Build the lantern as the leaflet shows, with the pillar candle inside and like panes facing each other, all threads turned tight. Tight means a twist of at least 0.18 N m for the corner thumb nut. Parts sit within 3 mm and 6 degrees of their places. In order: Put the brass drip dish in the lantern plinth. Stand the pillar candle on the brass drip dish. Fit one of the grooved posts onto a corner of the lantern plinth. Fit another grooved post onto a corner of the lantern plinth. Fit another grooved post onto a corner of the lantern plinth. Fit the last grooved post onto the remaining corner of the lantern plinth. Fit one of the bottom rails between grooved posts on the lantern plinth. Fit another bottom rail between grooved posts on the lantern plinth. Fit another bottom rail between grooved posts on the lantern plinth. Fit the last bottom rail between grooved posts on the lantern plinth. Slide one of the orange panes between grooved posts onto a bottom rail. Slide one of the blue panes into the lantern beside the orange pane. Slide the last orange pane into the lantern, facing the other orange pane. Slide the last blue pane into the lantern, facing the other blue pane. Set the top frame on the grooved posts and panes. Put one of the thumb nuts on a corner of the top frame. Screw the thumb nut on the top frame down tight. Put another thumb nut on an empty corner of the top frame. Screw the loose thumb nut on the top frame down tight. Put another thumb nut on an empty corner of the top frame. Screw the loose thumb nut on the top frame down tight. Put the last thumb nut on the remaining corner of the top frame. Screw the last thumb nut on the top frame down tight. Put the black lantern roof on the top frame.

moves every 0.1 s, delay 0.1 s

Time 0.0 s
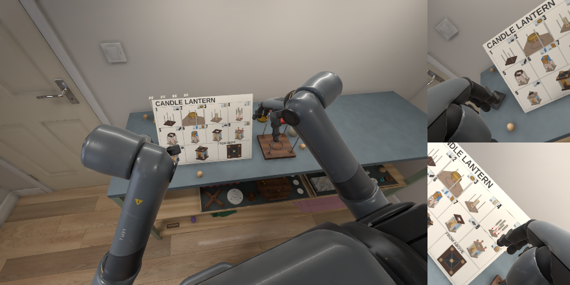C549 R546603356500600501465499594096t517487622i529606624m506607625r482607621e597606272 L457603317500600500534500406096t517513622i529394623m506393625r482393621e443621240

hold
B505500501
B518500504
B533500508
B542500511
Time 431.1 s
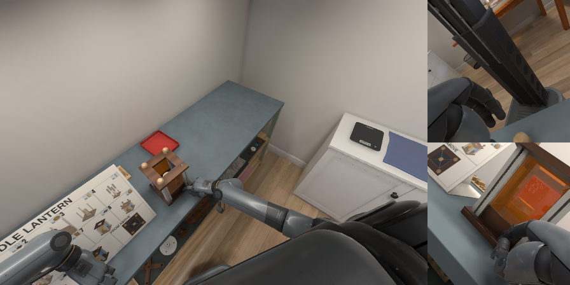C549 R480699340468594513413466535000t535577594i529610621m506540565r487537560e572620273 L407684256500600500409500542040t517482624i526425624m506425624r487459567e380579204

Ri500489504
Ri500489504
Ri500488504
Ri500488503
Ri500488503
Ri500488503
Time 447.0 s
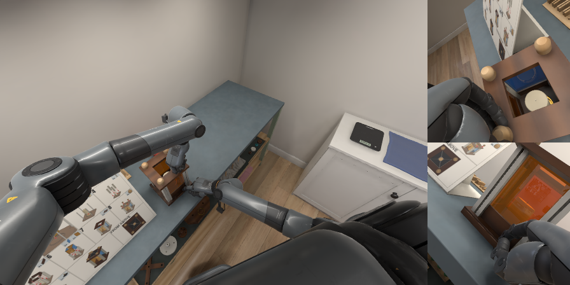C549 R480699340468594513413466535000t535577594i529609621m506540565r487537560e572620273 L465651351515595527544469584018t517471623i525438625m506435624r486457557e428574287

Ri500489503
Ri500490503 Lt499493498i500504499m500504499
Ri500489504 L501502502t500498500i500501500m500501500
Ri500489504 L501502502500498500500t500501500i500499500m500499500
Ri500489504 L501502502500495500500t500501500i500499500
Ri500489503 L501502501499490500500t500502500i500498500m500498500
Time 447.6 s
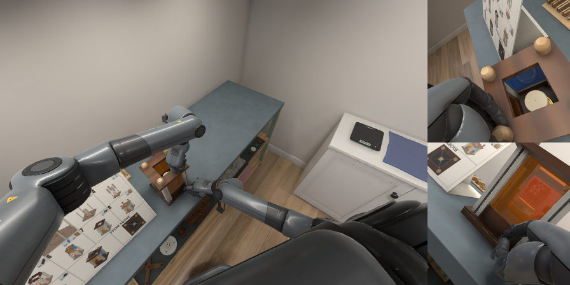C549 R480699340468594513413466535000t535577594i530610621m506540565r487537560e572620273 L465651351513595528541469586020t517472623i525436625m506434624r486457557e428574287

Ri500489503 L501502501499472500500t500503500i500498500m500497500
Ri500489503 L502501501500453500500t500505500i501494500m500495500r500501502e501504498
Ri500489504 L502500500500444500500i501493499r500501505
Ri500489504 L501500501500443500500m500498500r500502506
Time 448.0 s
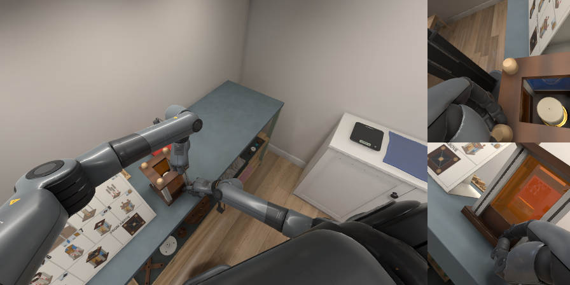C549 R479699340468594513413466535000t535577594i530610620m506540565r487537560e572620272 L465651351498595531494469595028t517475623i525432625m506430625r487458558e428576286

Ri500489504 L501501501500443500500i500498500r500502506
Ri500488504 L501500502500443500500i500501500r500501505e482507491
Ri500489503 L501500502499443500500r500500504
Ri500489503 L501501503499443500500i500501500
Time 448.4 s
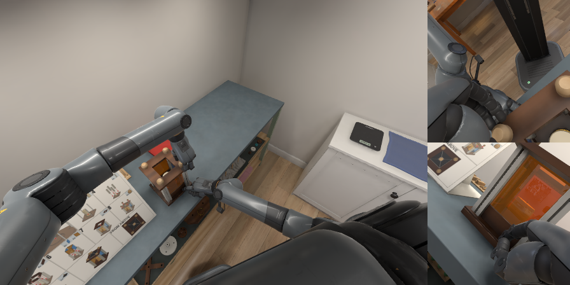C549 R479699340468594513413466535000t535577594i530610621m506540565r487537560e572620273 L465651351475595518423469556032t517477623i526429624m506429625r487460565e423579283

Ri500489503 L501501504500443500500
Ri500489503 L500501503501443500500
Ri500489504 L499500503501443500500
Ri500489504 L499500503500443500500
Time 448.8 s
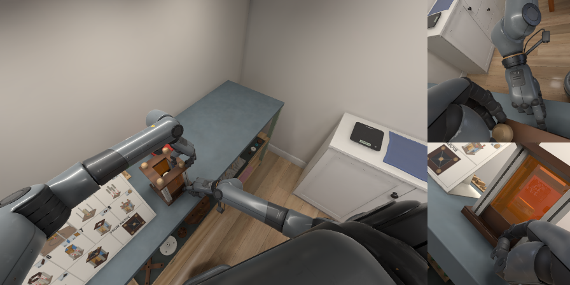C549 R480699340468594513413466535000t535577594i530610620m506540565r487537560e572620273 L466651351470595489411468467032t517477623i526429624m506429625r487459566e414586275

Ri500489504 L499501504500443499500e490511486
Ri500488503 L498501504500442500500
Ri500488503 L498501503500442500500
Ri500488503 L498501503500443500500
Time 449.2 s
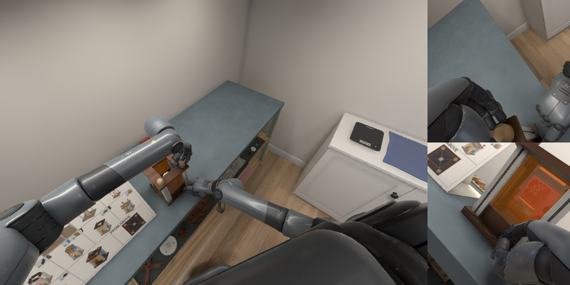C549 R480699340468594513413466535000t535577594i530610620m506540565r487537560e572620272 L466651351490595470468469410032t517477623i526429624m506429625r487459566e412591270

Ri500489503 L497501502500443501500
Ri500489504 L497501502500443501500
Ri500489504 L498502501499443501500
Ri500489504 L498501500499447501500e524511502
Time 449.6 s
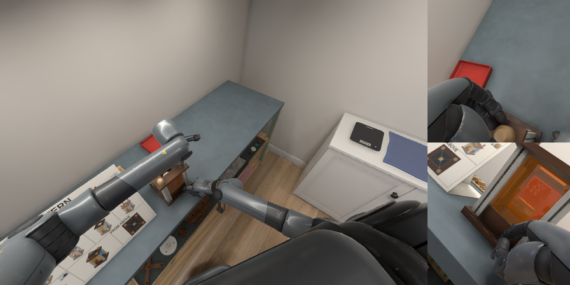C549 R480699340468594513413466535000t535577594i530610620m506540565r487537560e572620273 L466651352514595472539469413032t517477623i526429624m506429625r487459566e417597268

Ri500489504 L498501500500467501500
Ri500489503 L499502500500488501500
Ri500488504 L499502500
Ri500488503 L499501501
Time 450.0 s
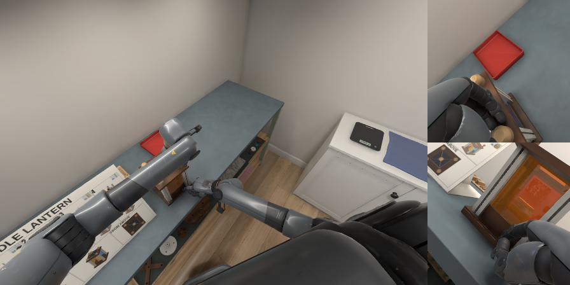C549 R479699340468594513413466535000t535577594i530610621m506540565r487537560e572620273 L466651351523595480570469436032t517477623i526429624m506429625r487459566e423600269

Ri500488503 Lt500498500i500502500m500503500
Ri500488503 L501501501499502500500t500492500i499508500m500508500
Ri500489503 L501501501499503500500t500499500i500501500m500501500
Ri500489504 L501501501500504500500t500495499i500502499m500502499r500500499
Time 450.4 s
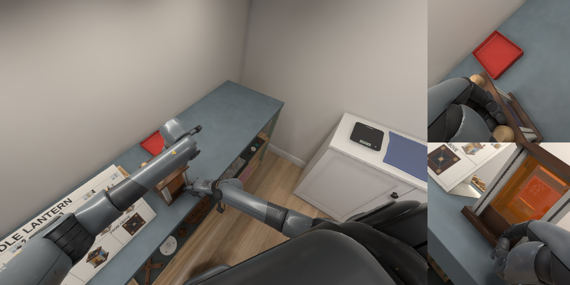C549 R479699340468594513413466535000t535577594i530610620m506540565r487537560e572620272 L466651351523595478569469435022t517473623i525434625m506434625r487459566e423600269

Ri500488504 L500501501500510500500t500498500i500503500m500504500r500501500
Ri500488504 L501501501500528500500m500505500
Ri500488504 L502502502500547500500t500501501r500500501
Ri500488504 L503502501500556500500t500499500i500499500m500500499e477485502
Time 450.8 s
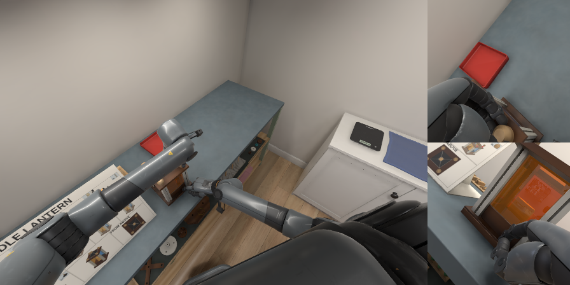C549 R480699340468594513413466535000t535577594i530610621m506540565r487537560e572620273 L466651351512595471536469412020t517472624i525435625m506436625r487460566e418598269

Ri500489504 L503502500500557500500t500494498i500501499m500501499r500499498
Ri500489503 L503501499499557499500t500489497i500503499m500502499r500500497
Ri500489503 L503501499499558499500t500491498m500503499
Ri500489503 L502502499500558499500r500500497
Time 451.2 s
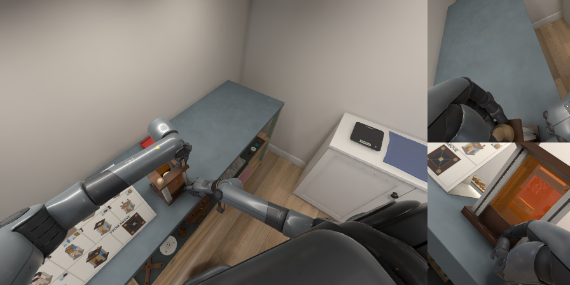C549 R480699340468594513413466535000t535577594i529610621m506540565r487537560e572620272 L466651351485595472456468416019t517470623i525434625m506435624r487460564e412590271

Ri500489503 L501502498500557499500r500500497
Ri500489503 L500502497499557500500t501493498i500504499
Ri500489503 L500502497499557500500r500500497
Ri500489504 L499502497499558500500
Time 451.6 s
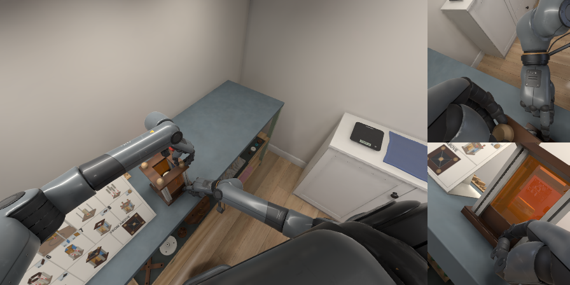C549 R479699340468594513413466535000t535577594i530610620m506540565r487537560e572620272 L466651351470595490410469470019t517470623i525434625m506435624r487460561e413585275

Ri500489504 L498502497499558500500
Ri500489504 L497502497499557500500r500499497
Ri500488504 L497502497499557500500
Ri500488504 L496502498499558500500
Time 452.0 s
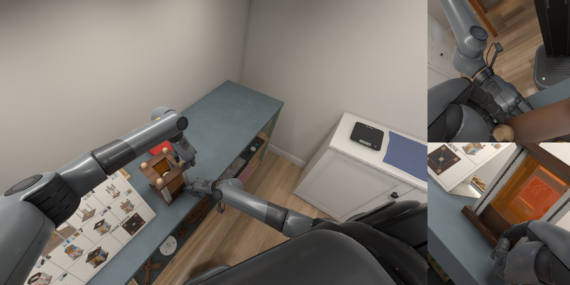C549 R479699340468594513413466535000t535577594i530611620m506540565r487537560e572620272 L466651350474595516419469550019t516471623i525435624m506436624r487459558e420580282

Ri500488504 L495502500499558500500e518488510
Ri500488504 L495501501500557500500t502492498r500499499
Ri500488504 L495501502500557500500
Ri500488504 L495502502500557501500
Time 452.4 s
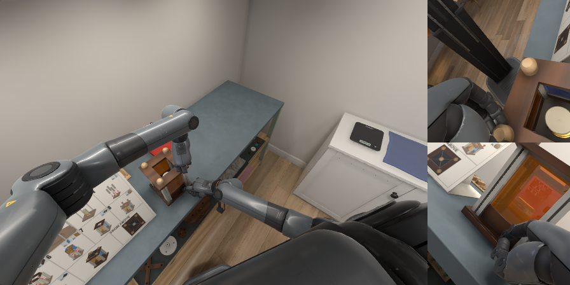C549 R479699340468594513413466535000t535577594i530611621m506540565r487537560e572620273 L465651351497595531487469594019t517471623i525435624m506436624r487458557e427576286

Ri500488503 L496501503500553501500
Ri500488503 L497501503500533501500
Ri500488503 L498501503500511500500
Ri500488503
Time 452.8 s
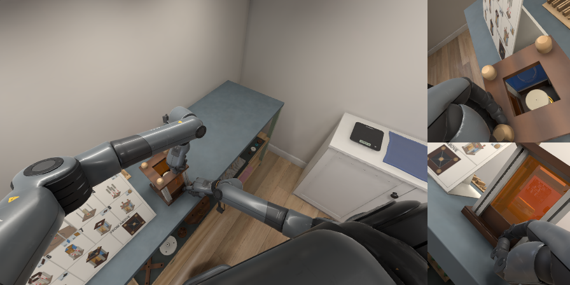C549 R479699340468594513413466535000t535577594i530610620m506540565r487537560e572620273 L465651351514595527544469584019t517471623i525435624m506436624r486458556e428574287

Ri500488504
Ri500488504 Lt501494499i500503499m500502499
Ri500488504 Lt500498500i500501500m500501500
Ri500488504 L498501503500498500500t500501500i500499500m500499500
Ri500488504 L498501502500495500500t500501500i500499500m500498500
Ri500488504 L498501502500490500500t500502500i500498500m500498500
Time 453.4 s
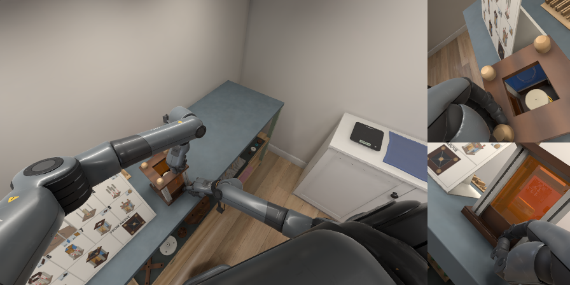C549 R479699340468594513413466535000t535577594i530610621m506540565r487537560e572620273 L465651351514595527543470585021t517472623i525434625m506435624r486458556e428574287

Ri500488504 L500501502500472500500t500502500i500497500m500497500e502500500
Ri500488503 L502500501500453500500t501503500i500497500m500497500
Ri500488503 L503500500500444501500m500497500
Ri500488503 L502501500500443500500t500501500r500501502
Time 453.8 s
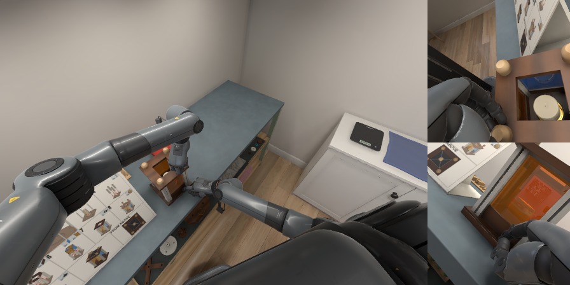C549 R479699340468594513413466535000t535577594i530610621m506540565r487537560e572620273 L465651351502595531506469595026t517474623i525431625m506432624r486458556e428575287

Ri500489504 L501500501500443500500t500501500i500499500r500501505e486506493
Ri500489504 L501500502500443500500t499501500m500499500r500502506
Ri500489504 L502500503500443500500r500502506
Ri500488503 L502501503500443500500t499501500r500501505
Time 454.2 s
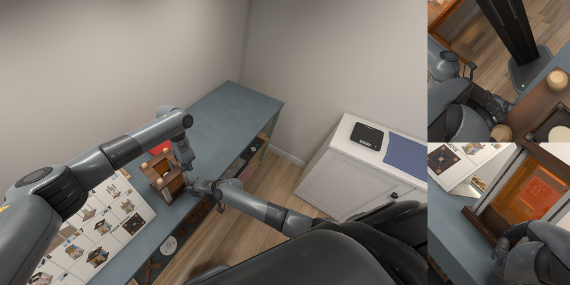C549 R480699340468594513413466535000t535577594i530610621m506540565r487537560e572620273 L465651350475595518424469557029t517476623i526430625m506430624r487459561e421580283

Ri500488503 L501501503500443500500r500500504e478509486
Ri500488503 L500500504501443500500
Ri500488504 L500500504501443500500
Ri500488504 L500501504501443499500r500500501
